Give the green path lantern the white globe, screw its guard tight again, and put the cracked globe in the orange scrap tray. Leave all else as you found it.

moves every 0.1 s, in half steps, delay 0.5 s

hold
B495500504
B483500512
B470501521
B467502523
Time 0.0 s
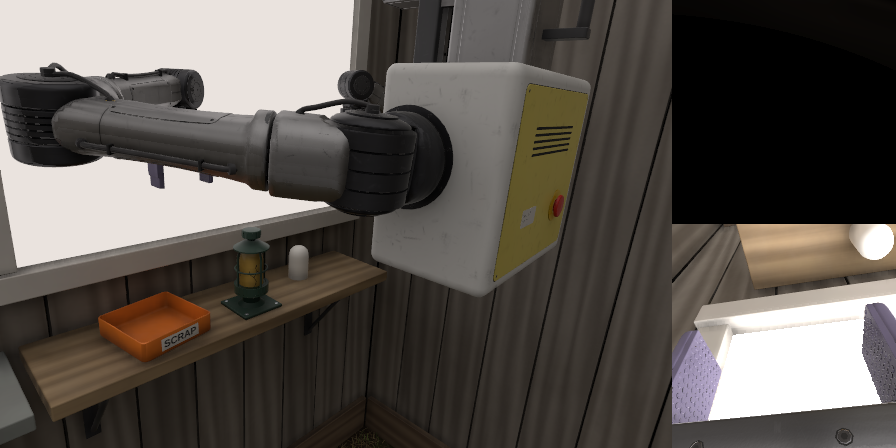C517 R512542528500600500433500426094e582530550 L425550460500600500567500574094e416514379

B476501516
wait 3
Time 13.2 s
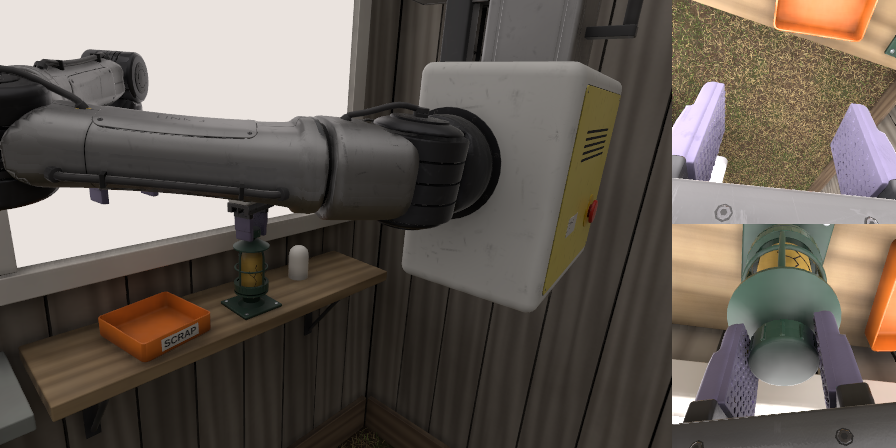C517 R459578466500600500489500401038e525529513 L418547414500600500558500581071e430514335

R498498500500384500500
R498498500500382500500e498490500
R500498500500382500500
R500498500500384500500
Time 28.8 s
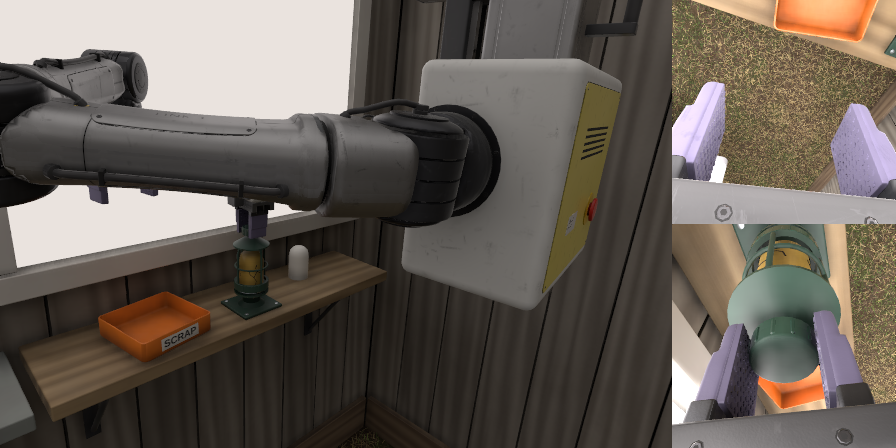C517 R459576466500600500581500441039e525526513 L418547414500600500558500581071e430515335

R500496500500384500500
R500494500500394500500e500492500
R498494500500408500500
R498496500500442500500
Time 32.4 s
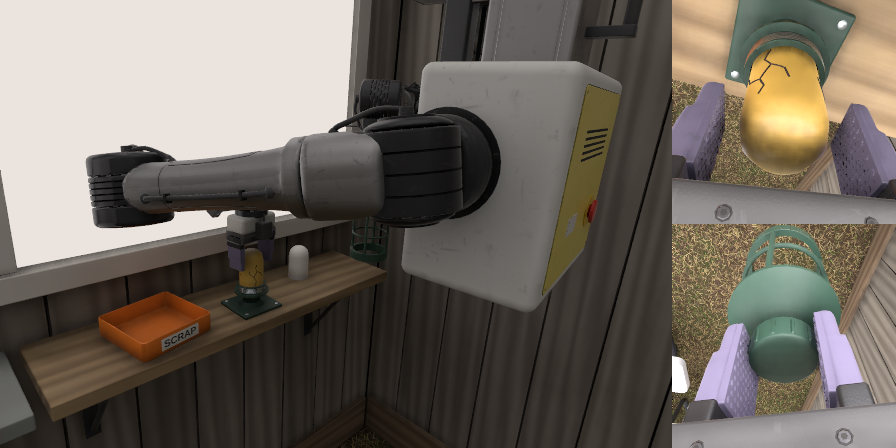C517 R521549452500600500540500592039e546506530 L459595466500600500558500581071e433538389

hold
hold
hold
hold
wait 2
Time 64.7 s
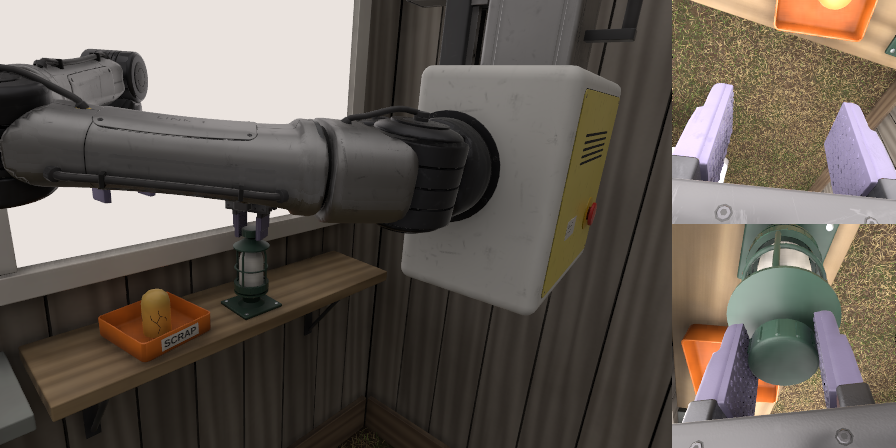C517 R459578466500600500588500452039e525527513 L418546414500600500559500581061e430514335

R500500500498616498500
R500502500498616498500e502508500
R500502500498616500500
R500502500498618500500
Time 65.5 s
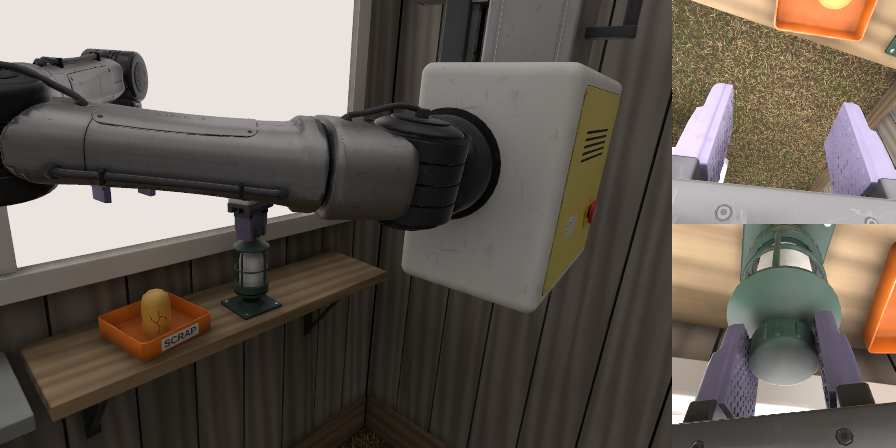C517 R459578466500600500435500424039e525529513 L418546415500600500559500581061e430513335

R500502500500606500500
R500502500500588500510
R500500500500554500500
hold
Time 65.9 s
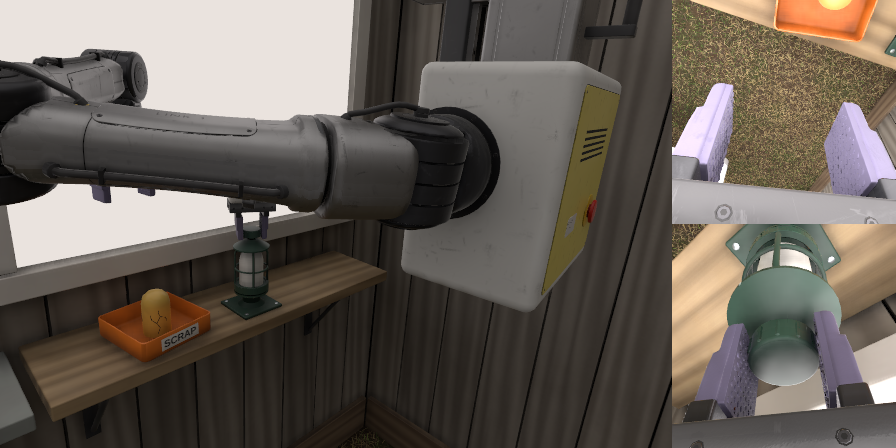C517 R459578466500600500401500486039e525531513 L418546414500600500559500581061e430513335

hold
hold
hold
R500500500500494500500
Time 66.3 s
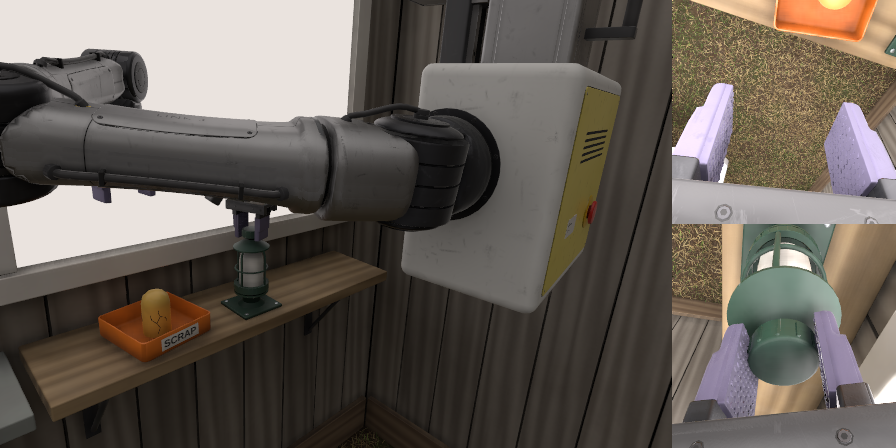C517 R459578466500600500411500546039e526532513 L418546414500600500559500581061e430514335

R500500500500466500500
R500500500500432500500
R500500500500406500500
R500500500500392502500e500488502
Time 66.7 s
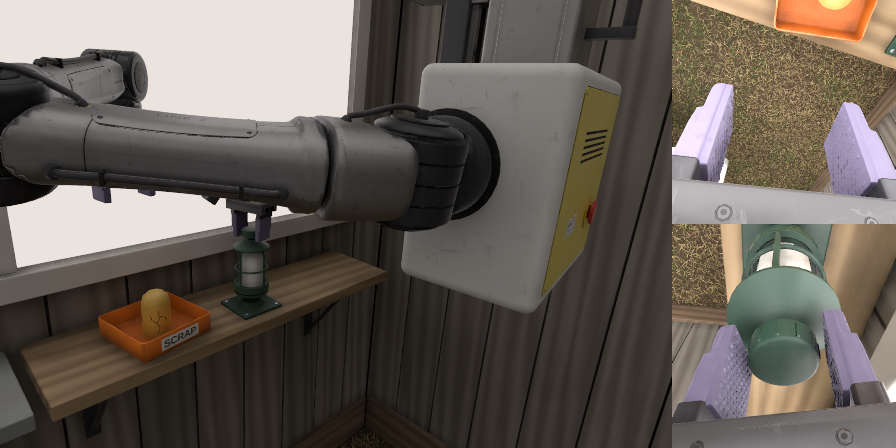C517 R459578466500600500412500547049e526532513 L418546414500600500559500581061e430514335

R500500500500384502500
R500500500500382500500
R500500500500384500500
R500500500500384500500e498488500
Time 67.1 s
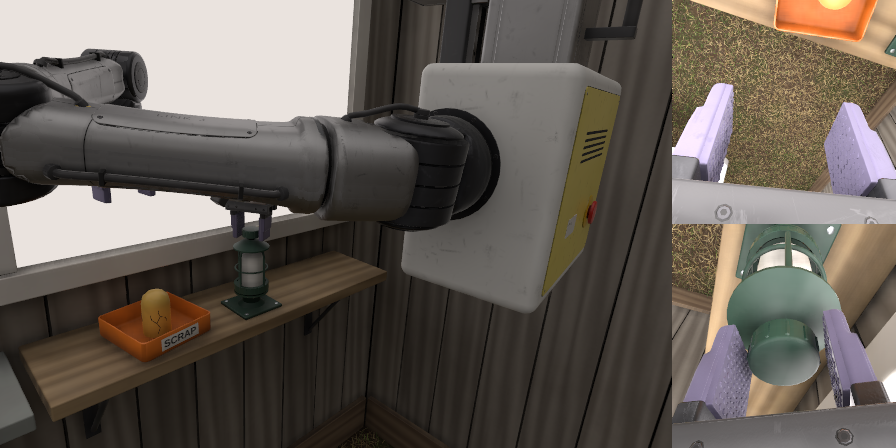C517 R459578466500600500400500497049e526532513 L418546414500600500559500581061e430514335

R500500500500382500500
R500500500500382500500
R500500500500384500500
R500500500500384500500e500494500
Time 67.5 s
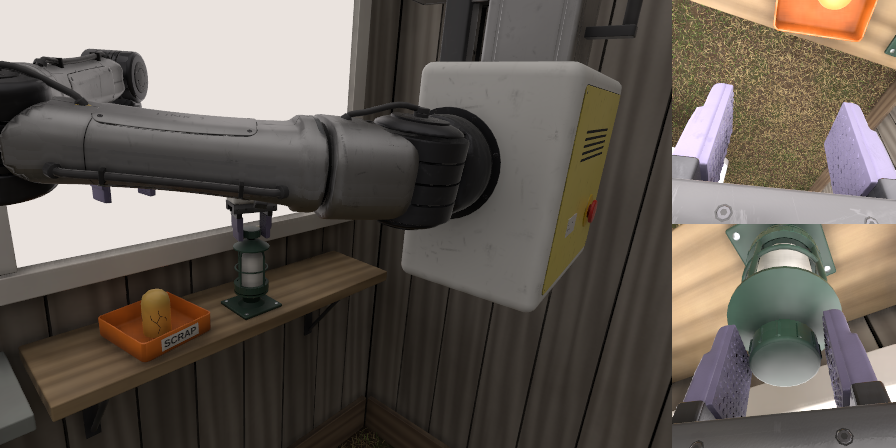C517 R459578466500600499435499424049e525530513 L418546414500600500559500581061e430513335

R500500500500384502500
R500500500500384502500
R500500500500382500500e500494500
R500500500500382500500
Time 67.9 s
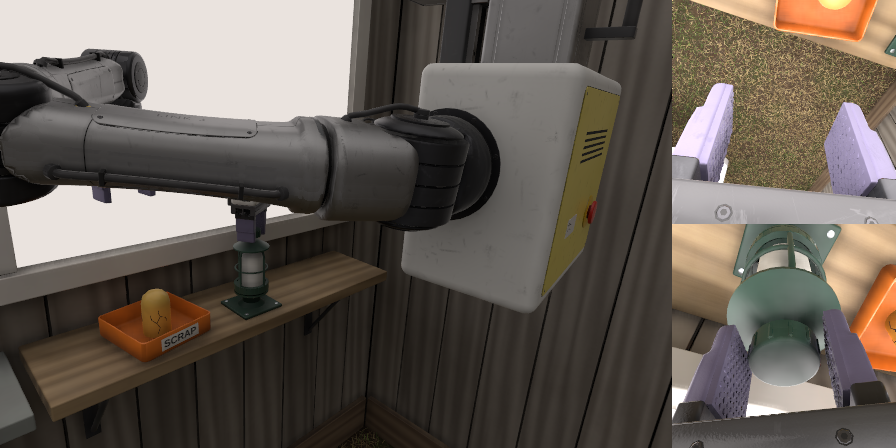C517 R459578466500600500502500400049e525529513 L418546414500600500559500581061e430514335

R500500500500384500500
R500502500500384500500e498492500
R500500500500382502500
R500498500500384502500
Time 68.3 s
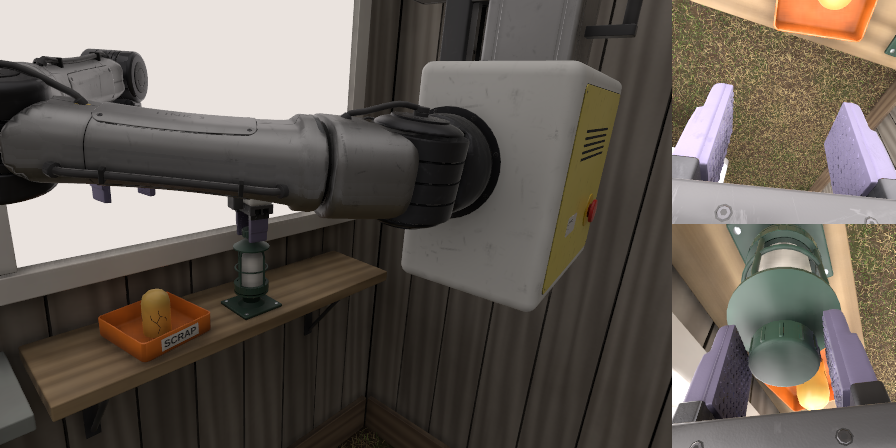C517 R459578466500600499575500434049e525528513 L418546414500600500559500581061e430513335

R500496500500384500500
R500500500500386500500e498492498
R500502500500394500500
R500500500500412502500
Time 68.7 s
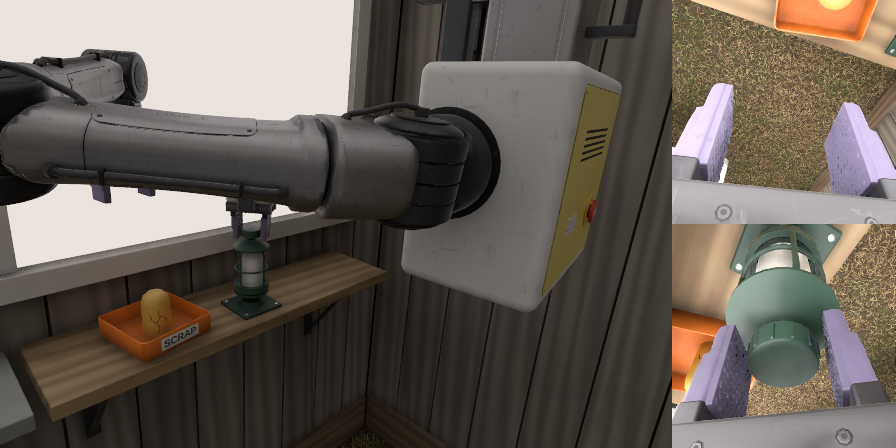C517 R459579466500600499599500512049e525527513 L418547414500600500559500581061e430514335

R500502500500446500500
hold
R500500500
R500500500500500500460
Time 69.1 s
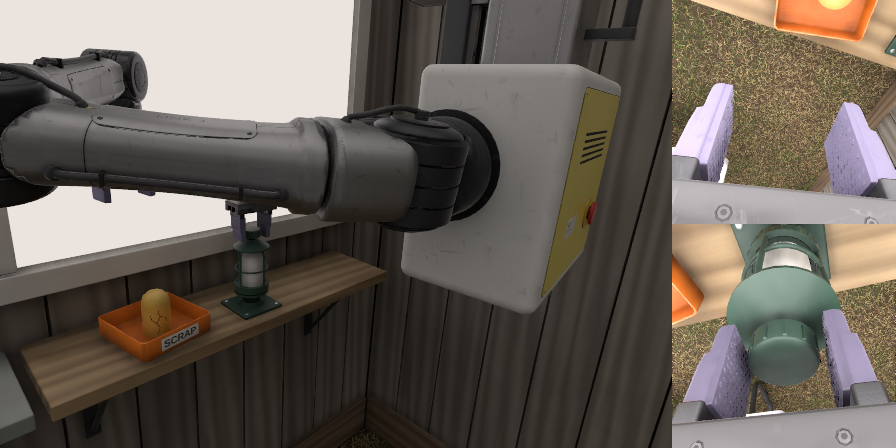C517 R459578466500600499560500580049e525525513 L418546414500600500559500581061e430513335

R500500500500500500460
R500500500500500500460
hold
R500500500500500500460
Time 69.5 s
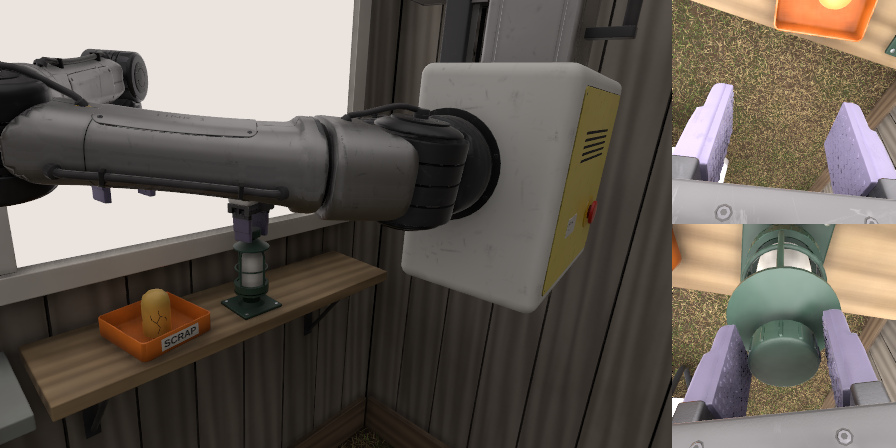C517 R459578466500600499539500592049e525526513 L418546414500600500559500581061e430514335

R500500500500500500490
R500500500500500500490
R500500500500500500490
hold
hold
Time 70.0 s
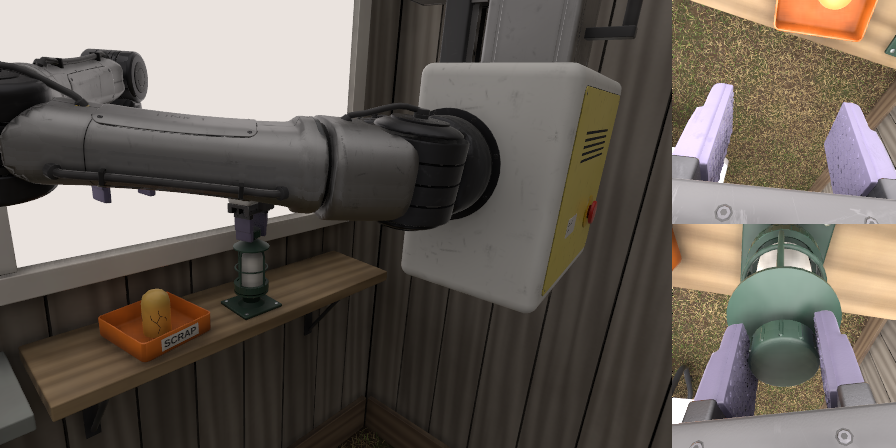C517 R459578466500600499540500592039e525526513 L418546414500600500559500581061e430514335

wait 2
R500500500500546500500
R500500500500592500500
R500500500500616500500e500502500
R500500500500616500500
R500500500500616500500
R500500500500616500500e500500500
R500500500500618500500
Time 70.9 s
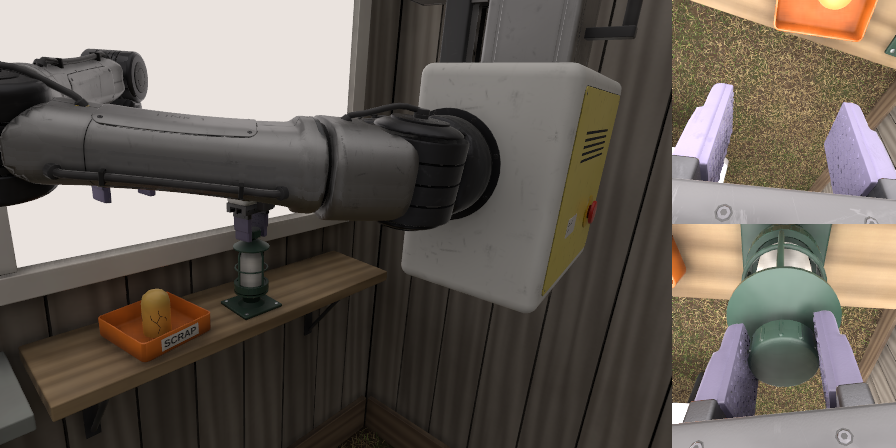C517 R459578466500600499566500575039e525527513 L418546414500600500559500581061e430514335

R500500500500618498500
R500500500500618498500e500502500
R500500500500616498500
R500500500500616498500
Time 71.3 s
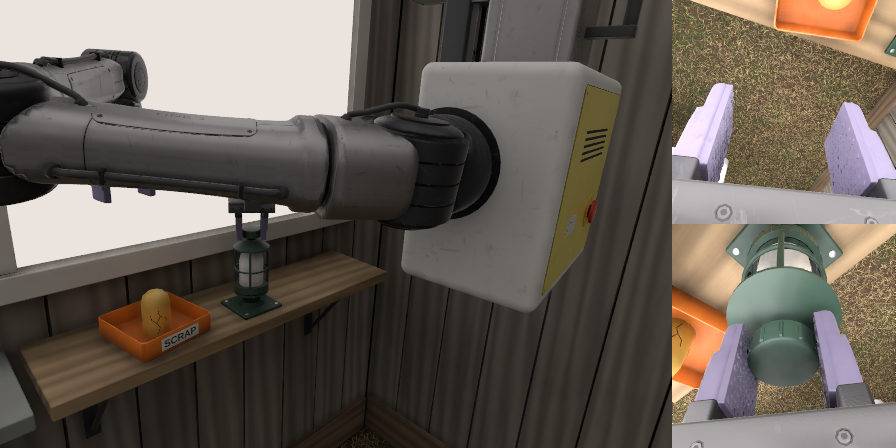C517 R459578466500600500600500492039e525527513 L418546414500600500559500581061e430513335

R500500500498618498500
R500500500498618500500e500502500
R500500500498618500500
R500500500498616500500
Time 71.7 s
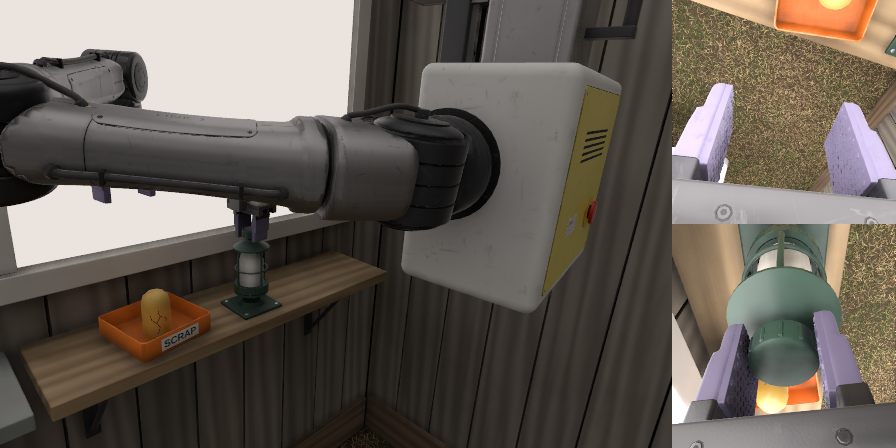C517 R459578466500600500569500427039e525527513 L418547414500600500559500581061e430514335

R500500500498616500500
R500500500498616500500
R500500500498618500500e502504502
R500500500498616500500
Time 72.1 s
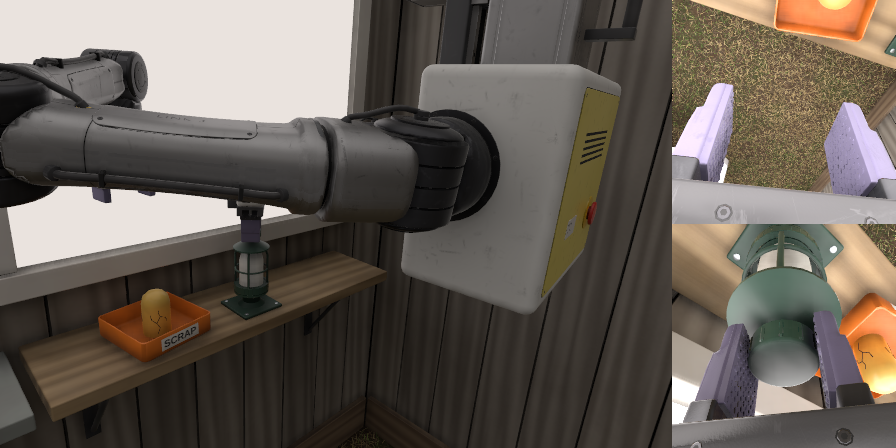C517 R459578466500600500492500400039e525528513 L418546414500600500559500581061e430514335

R500500500498614500500
R500500500498602500500
R500500500500586500500
R500500500500572500500e500498500
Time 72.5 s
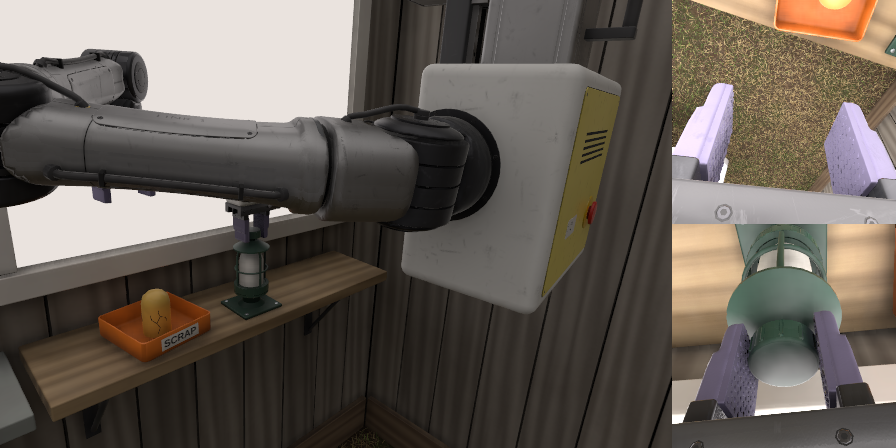C517 R459579466500600500415500447039e525530513 L418546414500600500559500581061e430514335

R500500500500564500500
R500500500500554500500
R500500500500544500500
R500500500500528500500
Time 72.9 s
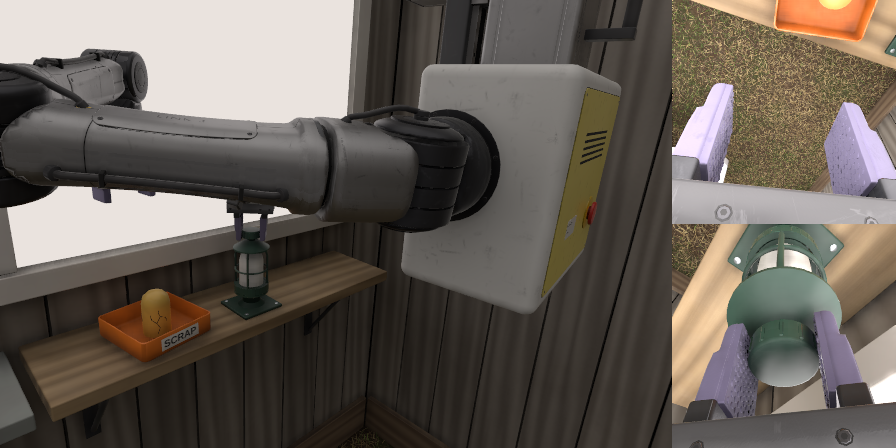C517 R459579466500600500400500506039e525532513 L418546414500600500559500581061e430514335

hold
hold
R500500500500504500519
hold
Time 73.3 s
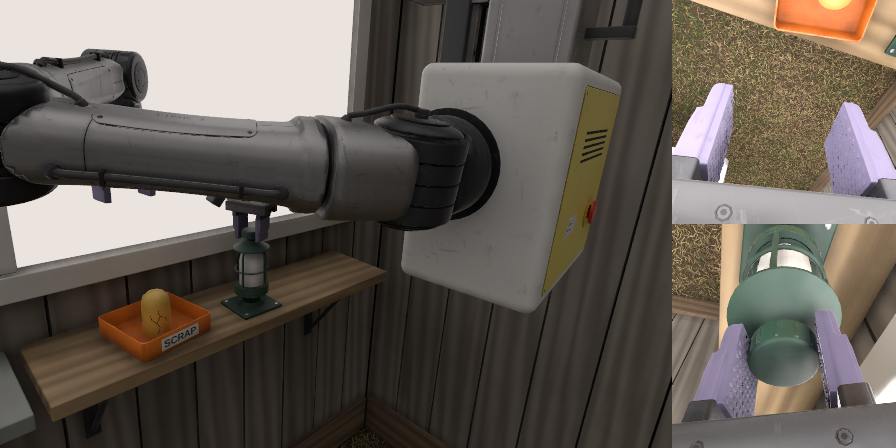C517 R459579466500600499409500542039e526532513 L418546414500600500559500581061e430514335

hold
hold
hold
hold
R500498500
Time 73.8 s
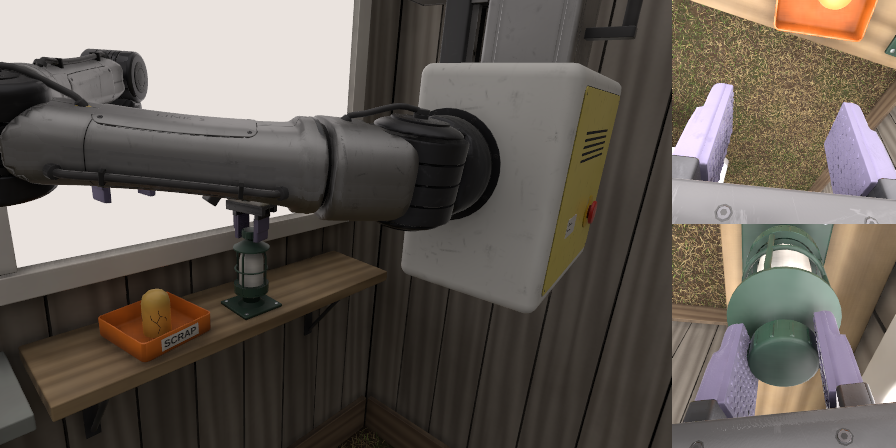C517 R459579466500600499411500546039e526532513 L418546414500600500559500581061e430514335

R500484500500498500500
R502466498500496500536
R511440495500492500500
R527426489500488500500
R552430480500486500500
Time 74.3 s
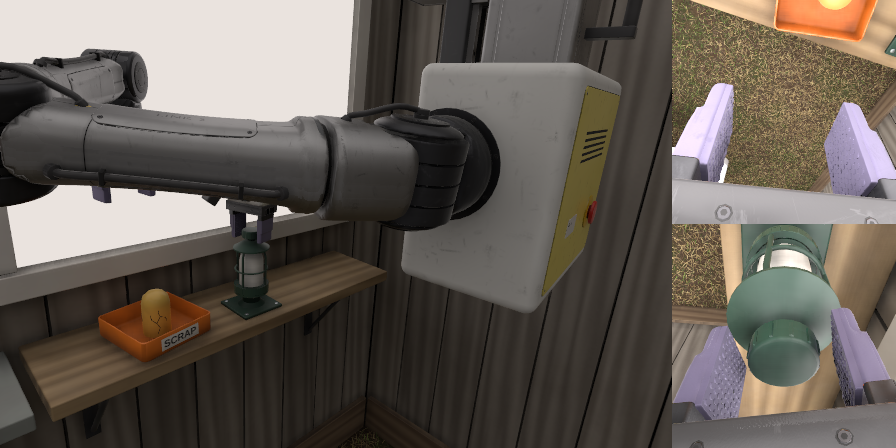C517 R459579466500600499412500547058e526532513 L418546414500600500559500581061e430514335

R571448472500484500500
R573464472500486500500e525478525
R562474477500488498500
R543482485500492498500
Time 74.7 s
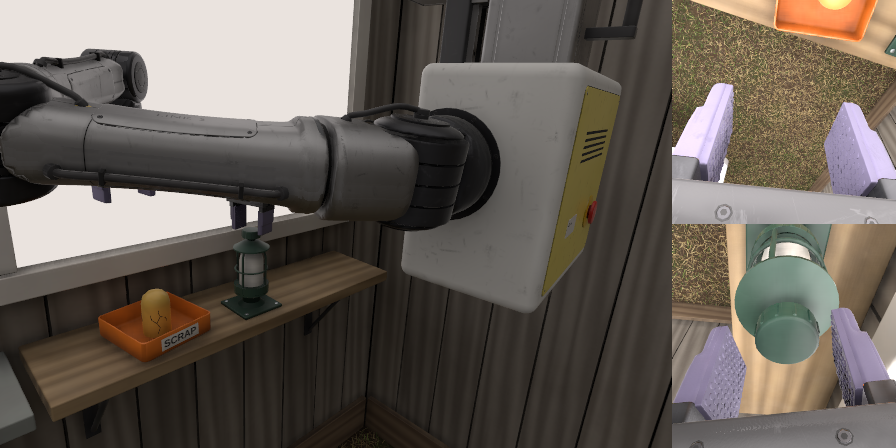C517 R460570465500600499410500544058e526527514 L418546414500600500559500581061e430514335

R527488489500494498500
hold
hold
hold
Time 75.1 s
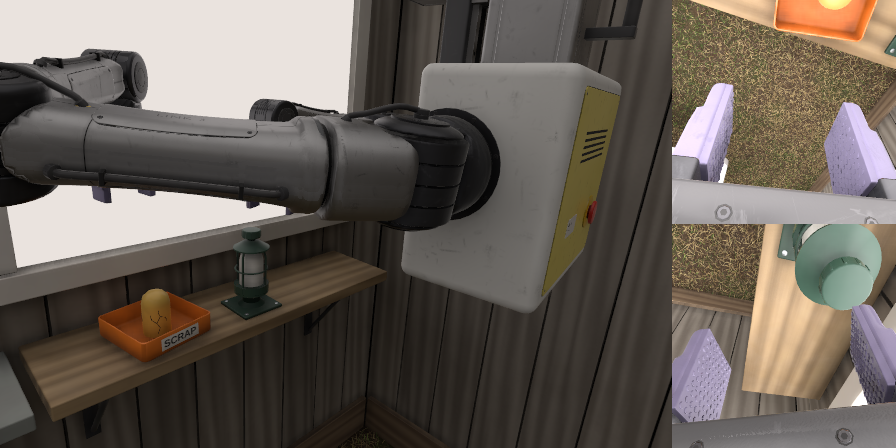C517 R474560460499600500406499534089e531522519 L418546414500600500559500581061e430514335

hold
hold
hold
hold
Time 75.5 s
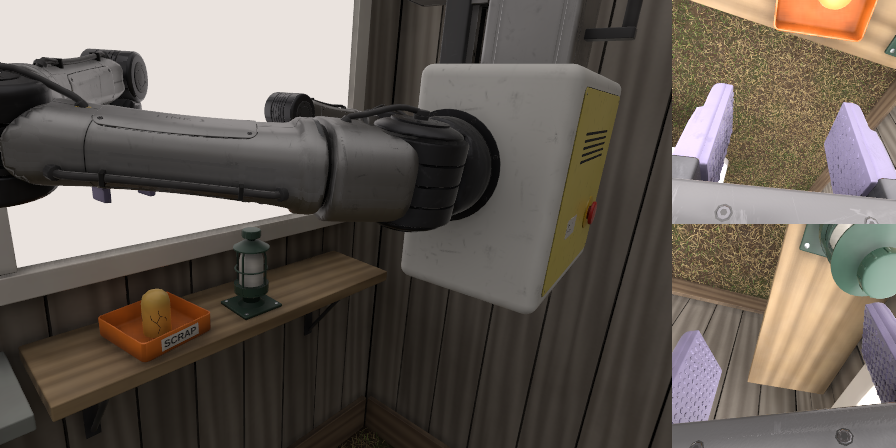C517 R478557458500600500405500531094e531522520 L418546414500600500559500581061e430514335

hold
hold
hold
hold
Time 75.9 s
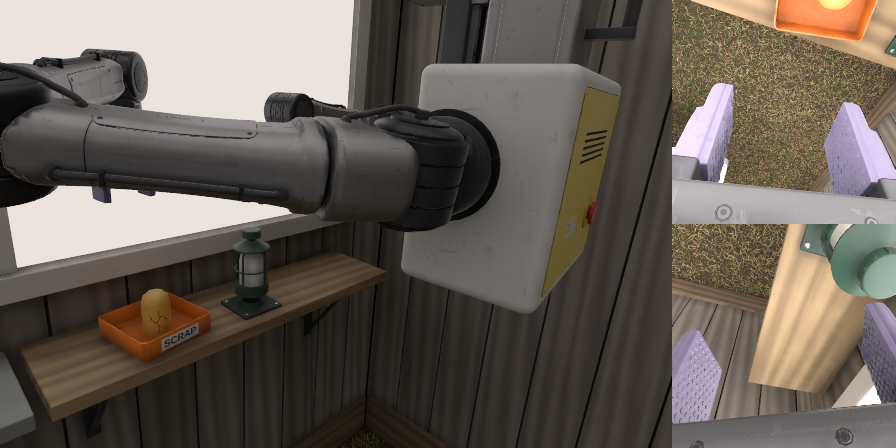C517 R478557458500600500405500531094e531522520 L418546414500600500559500581061e430514335

hold
hold
hold
hold
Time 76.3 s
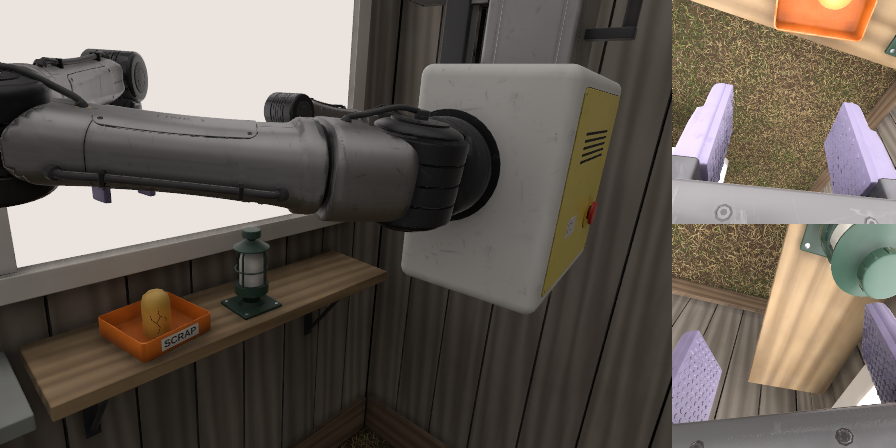C517 R478557458500600500405500531094e531522520 L418546414500600500559500581061e430514335

done
